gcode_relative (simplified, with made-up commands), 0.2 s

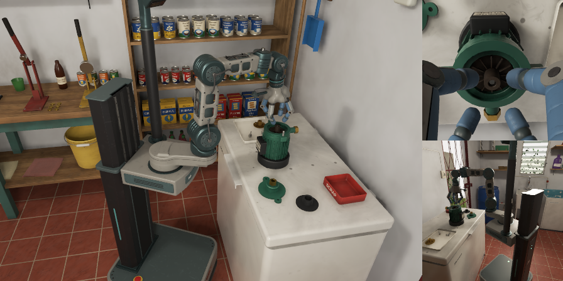R 484 267 241, 11 10 -99, 27 95 13, 50, tips 0 -34 157, 34 0 157, 0 35 157, -34 0 157. Base. Camera 589 -1018 927, -25 80 -54, 95 31 1

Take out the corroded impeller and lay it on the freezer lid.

G91 G1 X3.5 Y2.0 Z-18.1 A-2.4 B2.7 C-0.1 S42.6
